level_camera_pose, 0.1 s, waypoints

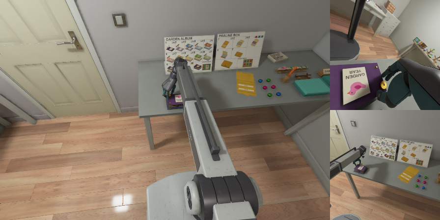R 33 805 692, 1 100 1, -70 1 -71, 35, tips 15 23 122, 24 74 124, 7 73 123, -8 29 71, -18 31 62. Base. Camera 864, 0 82 57, 100 0 0
R508701423501600501430501429035t500500500i500500500m500500500r500500500l500500500 B500500500

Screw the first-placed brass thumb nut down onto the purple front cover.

R508702423500600500435500424025t501506501i500487499m499492500r500502507l499502508
